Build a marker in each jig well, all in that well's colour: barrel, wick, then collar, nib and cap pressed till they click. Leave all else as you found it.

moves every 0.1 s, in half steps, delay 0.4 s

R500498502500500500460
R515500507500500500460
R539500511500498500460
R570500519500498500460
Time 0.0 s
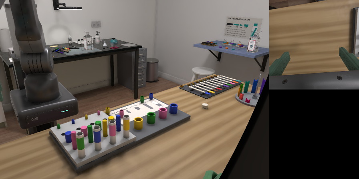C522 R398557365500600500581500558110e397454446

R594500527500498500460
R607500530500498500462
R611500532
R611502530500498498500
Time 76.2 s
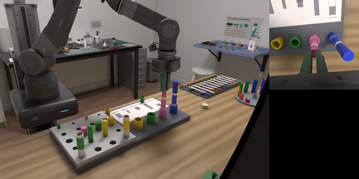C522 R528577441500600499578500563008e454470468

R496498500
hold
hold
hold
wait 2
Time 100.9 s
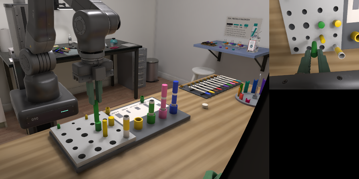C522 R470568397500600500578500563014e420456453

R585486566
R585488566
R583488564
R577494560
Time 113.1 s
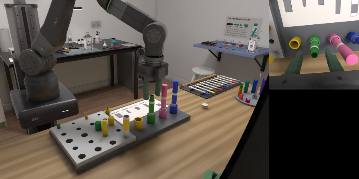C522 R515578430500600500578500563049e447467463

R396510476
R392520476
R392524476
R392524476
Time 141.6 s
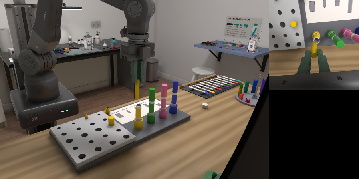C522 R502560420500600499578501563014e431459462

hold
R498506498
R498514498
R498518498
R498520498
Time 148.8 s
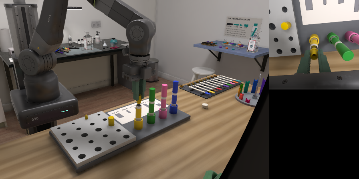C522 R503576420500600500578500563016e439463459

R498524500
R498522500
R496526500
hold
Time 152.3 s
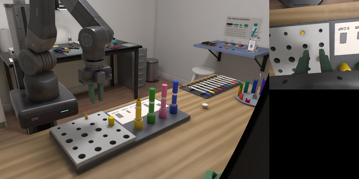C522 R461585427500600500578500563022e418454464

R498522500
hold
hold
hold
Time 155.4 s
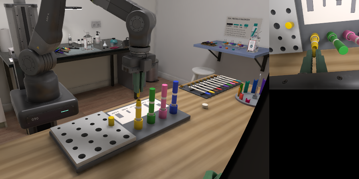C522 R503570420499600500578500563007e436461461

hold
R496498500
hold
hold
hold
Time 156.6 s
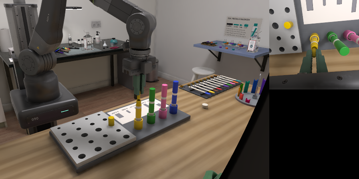C522 R503571420500600500578500563008e437462460

R498518500
R496516500
hold
hold
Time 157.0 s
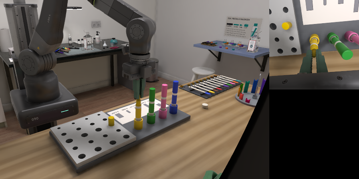C522 R503575420500600500578500563008e439463460

R496506500
R496498500500500502534
R496496500
hold
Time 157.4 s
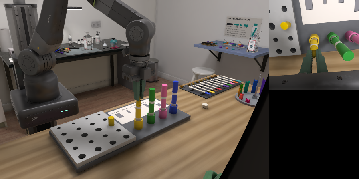C522 R503577420501600500578500563008e440463459

hold
hold
hold
hold
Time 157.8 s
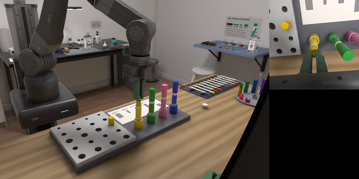C522 R503577420500600500578500563019e439463459

hold
R496478500
R492458501500500500491
R474456498
R452470498
R429494495
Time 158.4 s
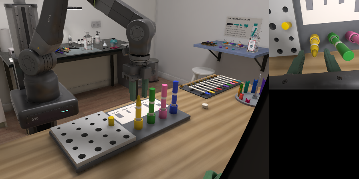C522 R503576420500600500578500563042e439463459

R415518495
R419544494
R431564495
R452582498
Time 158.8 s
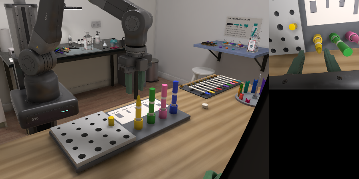C522 R497569420500600500578500563038e432459461

R470590498500500500500
R484588499
R492576501
R498556500
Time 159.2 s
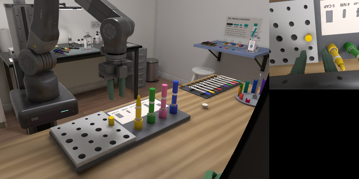C522 R483575419500600500578500563033e427457461

R500536500
R498516500
hold
hold
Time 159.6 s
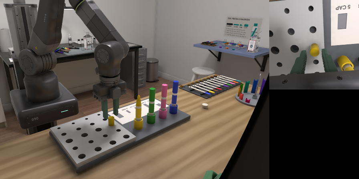C522 R477594418500600500578500563033e437462455

R498498500500500500478
hold
hold
hold
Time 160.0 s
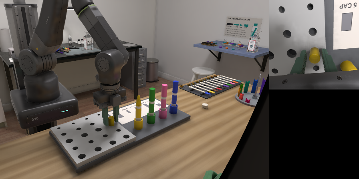C522 R477601418500600500578500563033e440465453

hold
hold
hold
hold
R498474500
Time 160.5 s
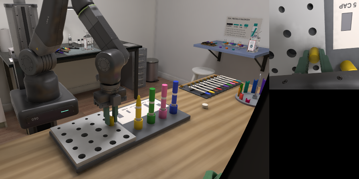C522 R477601418500600500578500563021e441465453

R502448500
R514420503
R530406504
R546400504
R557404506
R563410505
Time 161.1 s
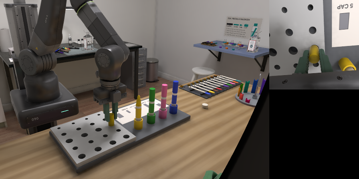C522 R478596418500600500578500563022e437462455

R565418505
R559436505
R548460504
R534496503
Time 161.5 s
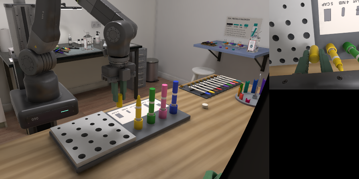C522 R485578419500600500578500563021e429458461

R520522500
R506520500
hold
hold
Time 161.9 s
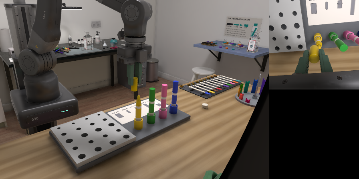C522 R498562420499600500578501563021e431458462

R498498500
R498502500
R498512502
R498524502
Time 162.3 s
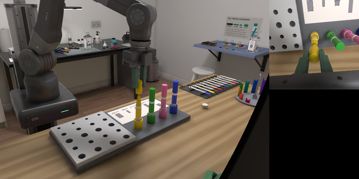C522 R503565420499600500578500563021e434460461

R498528500
R496528500
R496524500
R498520500
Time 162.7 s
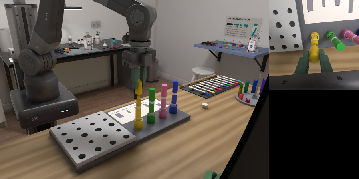C522 R503565420500600500578500563021e434460461

R498518500
R498520500
R498522500
R498522500
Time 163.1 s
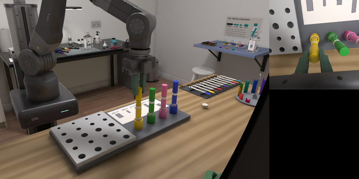C522 R502572420499600500578500563021e437462460

R496526502
R496532502
R496532500
hold
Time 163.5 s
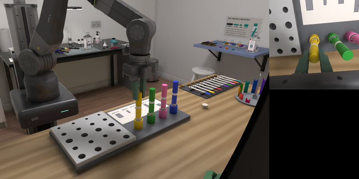C522 R503576420500600500578500563021e439463459

hold
R498514500
R498500500500500502533
R498498500
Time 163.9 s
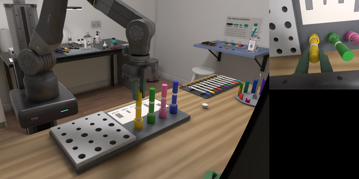C522 R503576420501600499578500563021e440463459

hold
hold
hold
hold
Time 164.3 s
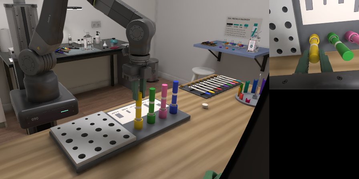C522 R503576420500600500578500563021e439463460

hold
hold
R496476500500500500506
R492452503
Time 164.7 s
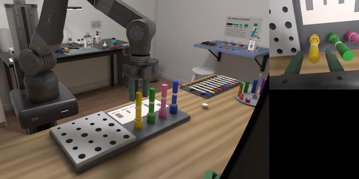C522 R503576420500600500578500563054e439463460

R477436514
R458434523
R442442533
R437458535
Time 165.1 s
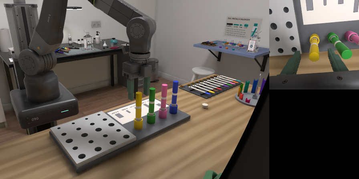C522 R503575420499600500578501563060e438462460

R450480528
R467496519
R485502507
R492500503
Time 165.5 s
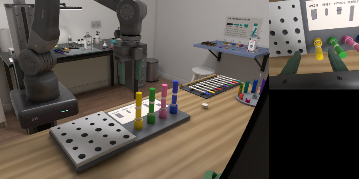C522 R493560425500600499578500563060e426456465

hold
R498500500
hold
hold
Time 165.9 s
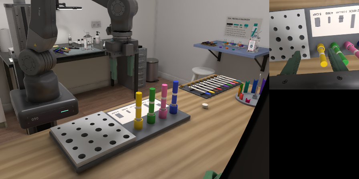C522 R487559429500600499578500563060e418453468

R500500500
hold
R500500498
hold
R498500500
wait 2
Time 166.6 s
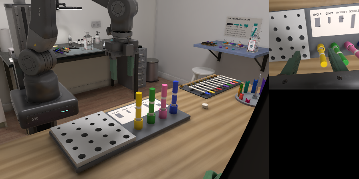C522 R487559429500600500578501563060e418453468

hold
hold
hold
hold
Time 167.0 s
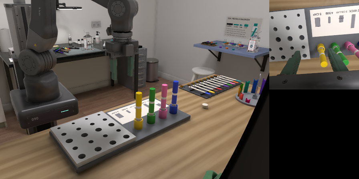C522 R488560429500600500578501563060e418453468

hold
hold
hold
hold
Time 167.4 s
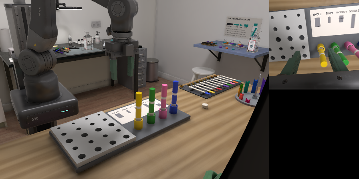C522 R488560429500600500578501563060e418453468

done
